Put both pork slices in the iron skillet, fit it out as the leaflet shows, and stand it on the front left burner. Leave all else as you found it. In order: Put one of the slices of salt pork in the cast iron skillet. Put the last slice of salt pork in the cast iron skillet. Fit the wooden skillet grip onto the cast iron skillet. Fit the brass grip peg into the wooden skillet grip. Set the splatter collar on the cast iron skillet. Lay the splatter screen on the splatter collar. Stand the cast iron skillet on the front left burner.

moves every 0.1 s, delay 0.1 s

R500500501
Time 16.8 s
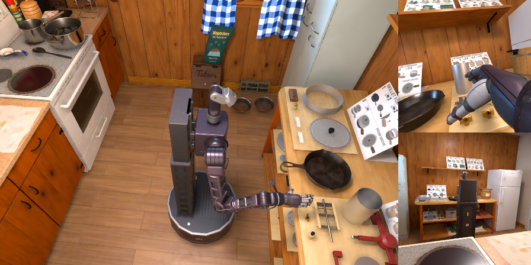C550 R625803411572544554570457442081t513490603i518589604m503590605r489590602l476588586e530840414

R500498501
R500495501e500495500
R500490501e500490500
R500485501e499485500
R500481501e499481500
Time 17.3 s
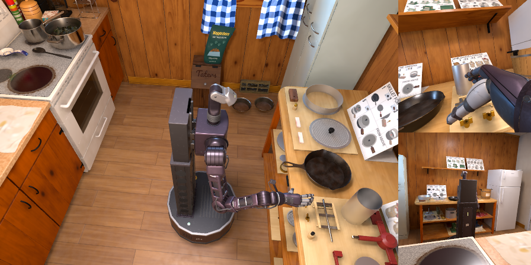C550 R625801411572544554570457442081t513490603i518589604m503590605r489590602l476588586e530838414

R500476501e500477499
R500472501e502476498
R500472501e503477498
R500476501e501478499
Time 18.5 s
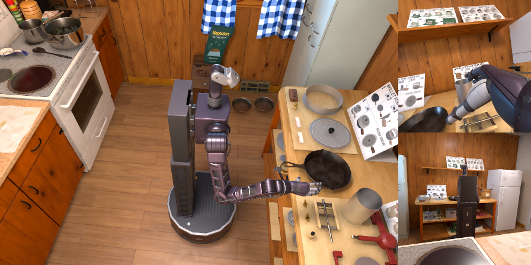C550 R626772411572544554570457442081t513490603i518589604m503590605r489590602l476588586e531811414

R499477502e500478500
R500478501e499478500
R500478501e499478500
R500477501e500477499
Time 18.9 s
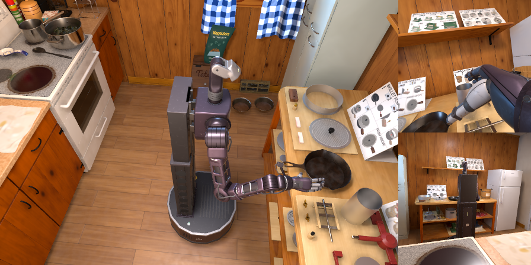C550 R625763411572544554570458442081t513490603i518589604m503590605r489590602l476588586e531802414

R500478501e499478500
R500478501e499478500
R500478501e499478500
R500477501e500478499
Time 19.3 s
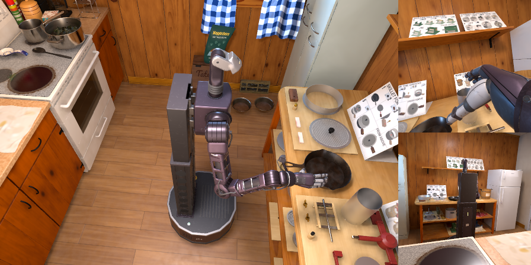C550 R626754411572544554570457442081t513490603i518589604m503590605r489590602l476588586e531793414

R500478501e500478500
R500478501e499478500
R500480501e497478501
R500484502e495479502
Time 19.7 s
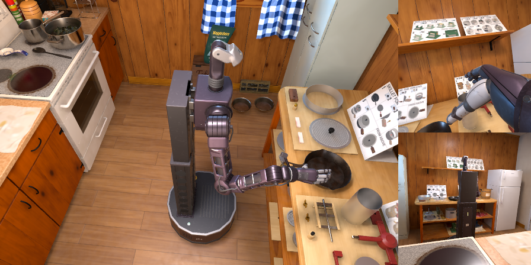C550 R626745411572544554570457442081t513490603i518589604m503590605r489590602l476588586e531783414

R499489502e496486502
hold
hold
hold
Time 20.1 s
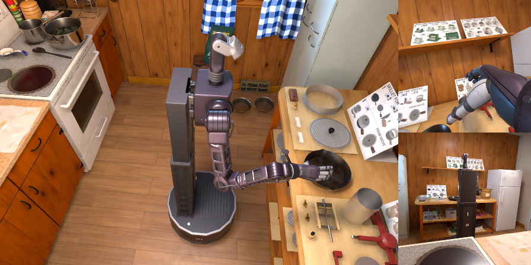C550 R625741411572544554570458442081t513490603i518589604m503590605r489590602l476588586e530777415

R501498501
hold
hold
R500501502499500501500
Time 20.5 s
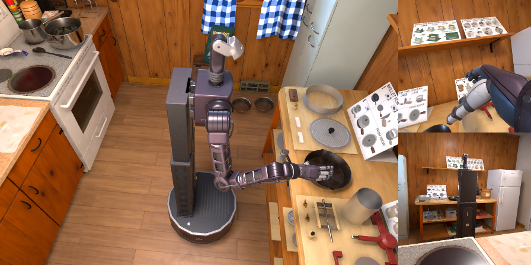C550 R626740411572544554570458442081t513490603i518589604m503590605r489590602l476588586e530777415

R500509504496501503500
R499523508491501507500
R497538513486502513500
R493551516480502518500e482503505
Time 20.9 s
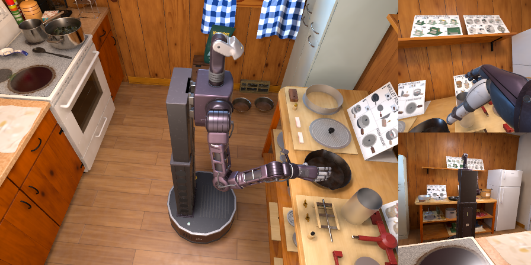C550 R625747413569553549572457445081t513490603i518589604m503590605r489590602l476588586e529778415

R487560518475502521500e478503506
R480564518472502522500e474503507
R472562518470501522500e473503509
R466556517469500522500e471501510
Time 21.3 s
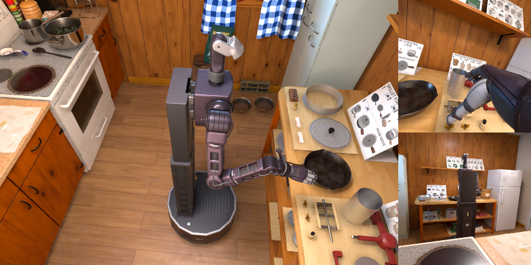C550 R618773419550584522582462457081t513490603i518589604m503590605r489590602l476588586e520779418

R462547515469499520500e472500510
R461537514471499518500e473499509
R463527512474499515500e475498508
R468518509478499512500e479497507
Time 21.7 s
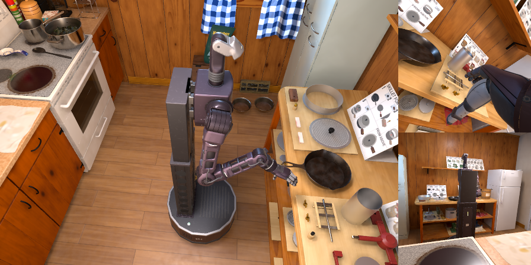C550 R602792423526595483591470473081t513490603i518589604m503590605r489590602l476588586e508780423

R475511507483499509500e483498506
R482506505489499506500e489499504
R491503503494499503500e494499502
R497501502e498500500
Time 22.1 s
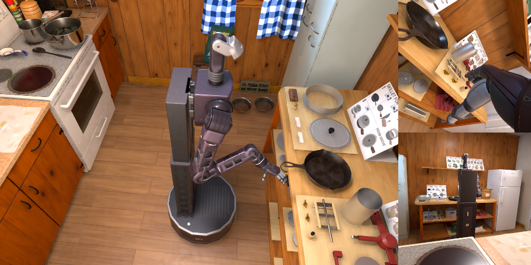C550 R592796425516592463595475480081t513490603i518589604m503590605r489590602l476588586e501779425

Re501500500
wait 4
R501500501
hold
R501500502
hold
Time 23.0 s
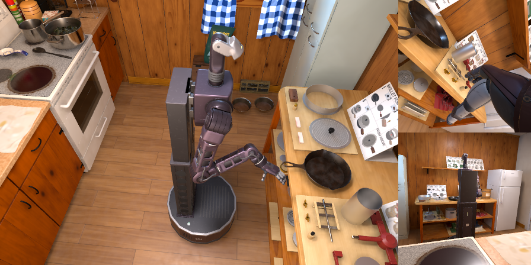C550 R591796425516591463595475480081t513490603i518589604m503590605r489590602l476588586e500779425

hold
hold
B502503501
B505509502
B509517505
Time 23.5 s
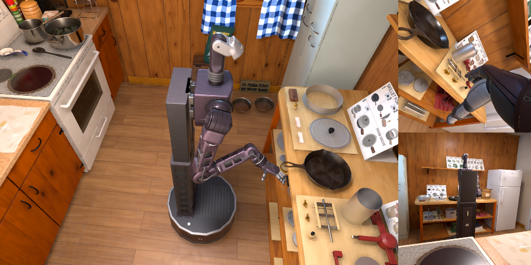C550 R592796426516591463595475481081t513490603i518589604m503590605r489590602l476588586e501779426

B513525507
B518532509
R502500502 B522539511
B525545513
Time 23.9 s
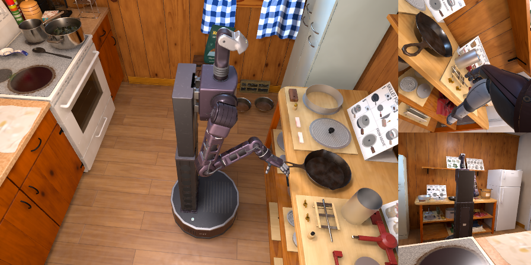C550 R600796438517591463595475483081t513490603i518589604m503590605r489590602l476588586e507779435

B527550514
B530554515
B532558517
B533563518
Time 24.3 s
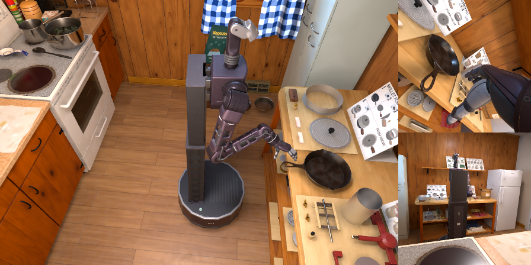C550 R614796463518591464596475487081t513490603i518589604m503590605r489590602l476588586e522779454

B534565518
B535566518
B536565519
B535564519
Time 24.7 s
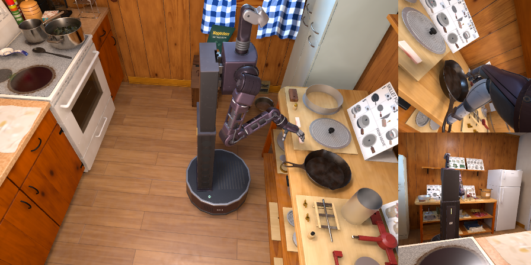C550 R631796495520591465597475492081t513490603i518589604m503590605r489590602l476588586e539779480

B534562518
B532559517
B530556516
B528552514
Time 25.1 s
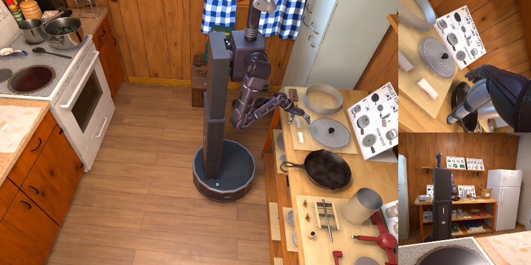C550 R646796525522591466597476497081t513490603i518589604m503590605r489590602l476588586e554779507

B526547513
B522540511
B518533510
B514526507
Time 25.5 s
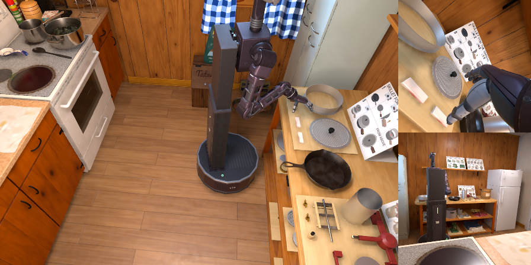C550 R656796549523591466597476500081t513490603i518589604m503590605r489590602l476588586e565779528

B510518505
B506511503
hold
hold
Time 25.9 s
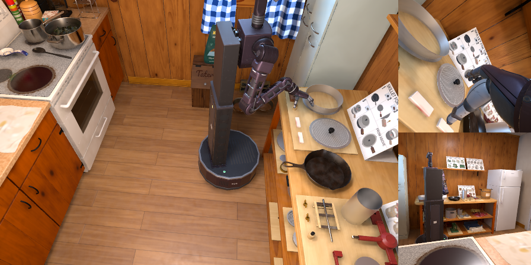C550 R659796557524591467597476501081t513490603i518589604m503590605r489590602l476588586e569779537

hold
hold
hold
hold
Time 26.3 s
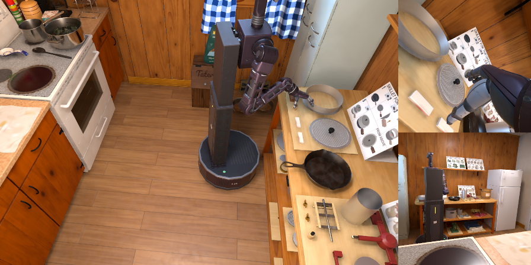C550 R658796556524591467597475501081t513490603i518589604m503590605r489590602l476588586e569779537

hold
hold
R502508500500501502500t500503501i500497501m500496500r500497500l500498501
R503518500499502504500t500512501i500488501m500488500r500488500l500491504
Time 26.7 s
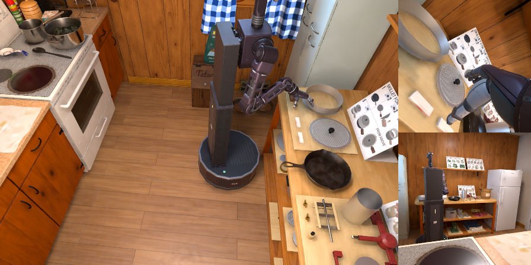C550 R659796556523591467597476501081t513490603i518589604m503590605r489590602l476588586e570779537

R505529500498502507500m500488500r500488500
R506535500498503508500t500513500i500488500m500488500r500489500
R507537499498503509500t500510500i500490500m500488500r500488500l501491503
R507534500498503508500t500511500i500489500m500488500r500488500l501488502
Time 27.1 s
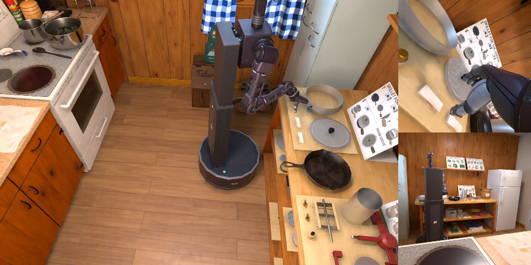C550 R660809556513592464599485498060t513503605i518575605m503576605r490577602l476579590e572780540

R505526500499502506500t500510500i500495500m500497500r500493500l500492502
R503518500499502504500t500503500i500498500m500496500r500497500l500495500
R501509500t500507499i500496499m500497499r500499500
R500503501500500501500t501519496i500488498m500492499
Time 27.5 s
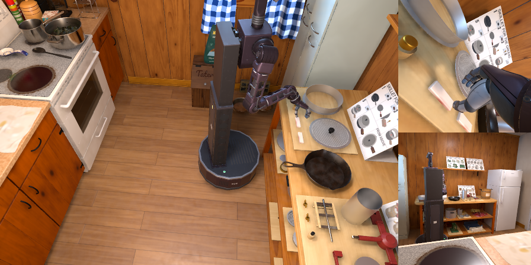C550 R662819555504592462600493495043t513513605i518568606m503568605r490567602l477569592e576781543

Rt500507499i500496499m500498499r500499500
Rt500495501i500502501m500501501
Ri500506501m500503501
R500501501
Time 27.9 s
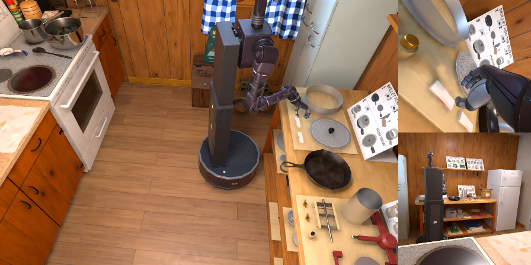C550 R662819555504593462600494495033t513519604i518563605m503565605r490566602l477568591e576781543

R499508501
R498516501
R498522501e500500498
R498524502500501500500e503499494
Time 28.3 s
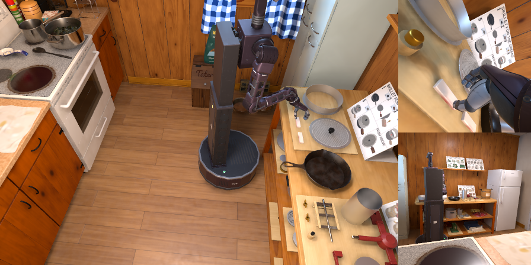C550 R661823555504593462600494495040t513513605i518565605m503566605r490566602l477568591e576781543

R498521501e504499492
R498515501e503499493
R499508501
R500503501
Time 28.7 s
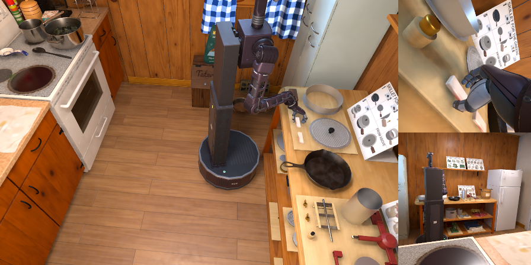C550 R660831556504592462600494494040t513513605i518565605m503566605r490566602l477568591e577781541

hold
hold
Rt501506500i500495500m500495500r500495500l500494500
hold
Rt500506500i500495500m500495500r500495500l500494500
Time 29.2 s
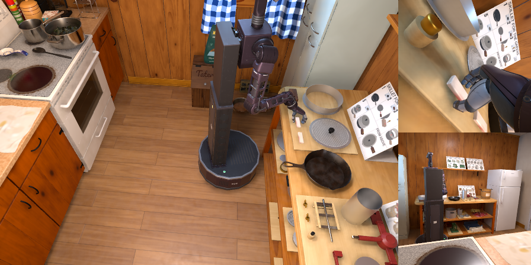C550 R661831556504593462600494494037t512514605i518563605m503563605r490564602l477565592e577781540

Rt500506500i500495500m500495500r500495500l500495500
Rt500506500i500495500m500495500r500495500l500495500
Rt501505500i500495500m500495500r500495500l500495500
Rt501506500i500495500m500494500r500494500l500495500
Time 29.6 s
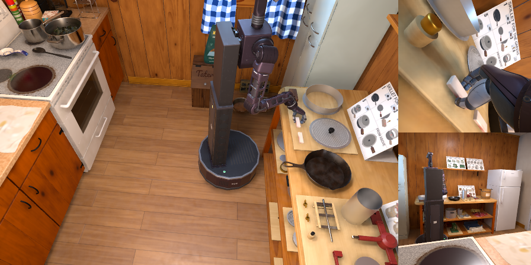C550 R661831556504593462600494494025t512520605i518557605m503557606r490558602l477559592e577781540

Rt501504499i500499500m500499500r500494500l500495500
Rt501508498i500498499m500499499
Rt502511497i500496499m500498499
R500494501t501507498i500497499m500498499
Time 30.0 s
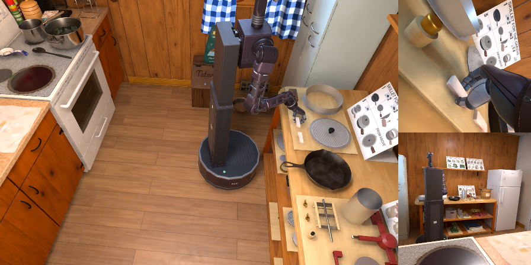C550 R661831556504593462600494494023t512522605i518557605m503557606r490552602l477553592e577781540

R500483501t501507499i500495499m500496499r500499500l500499500
R501471494t500506499
R502462483500502500500e497498492
R504466469500503500500e495498493
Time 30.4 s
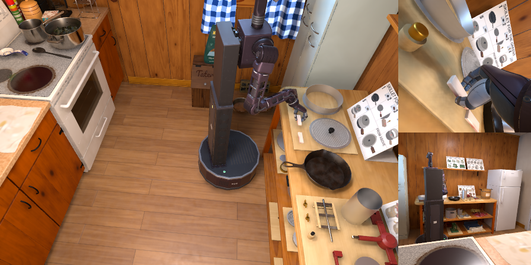C550 R661823554504593462600494494022t512522605i518556605m503556606r490551602l477552591e577780539

R505480457500504500500e494498495
R506493449499505500500t500509498e496496487
R506499445499505500500t500510498
R507500444499505500500i499495499
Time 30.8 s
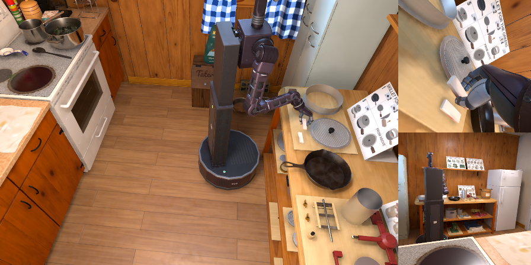C550 R663816535501593462599494488022t512522605i518556605m503556606r490551602l477552591e575779535

R507500444500505500500
R506501445500505500500
R506501446499505500500t500508498
R506500446499505500500t501509497
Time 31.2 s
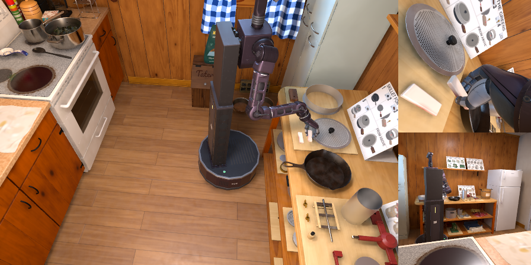C550 R666816512499593462598494481022t512523605i517557605m503556606r490551602l477552591e577775524

R507500445500505500500
R506500446500505499500
R506500445499505499500t500509498i500494498m500496498
R506500447499505500500
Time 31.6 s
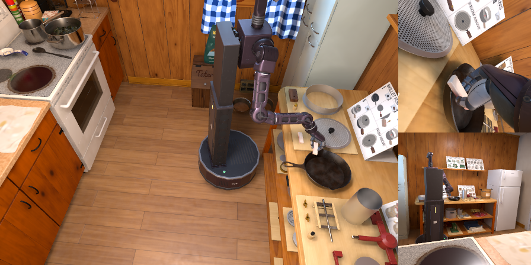C550 R669817489496593463596494474021t512523604i517557606m503556606r490551602l477552591e580770514

R506500449500505500500
R505500457500504500500
R504499469500503500500
R502499483
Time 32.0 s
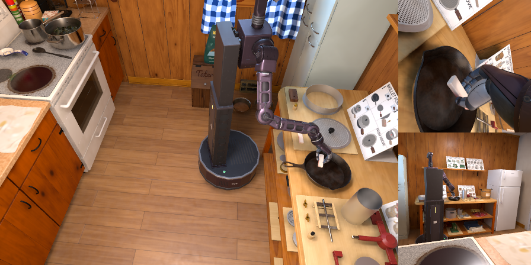C550 R671817469494593463595494468021t512522604i517556605m503556605r490551602l477552591e586765506

R501499494499501500500t500507499i500497500m501498500
hold
hold
Ri500496499m500496499
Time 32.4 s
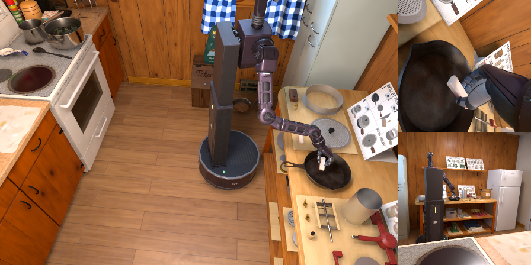C550 R671817466493592463594494467022t511522605i517556606m504557606r490551602l477552591e588764505

R499505500
R499515499
R498524499
R498529499
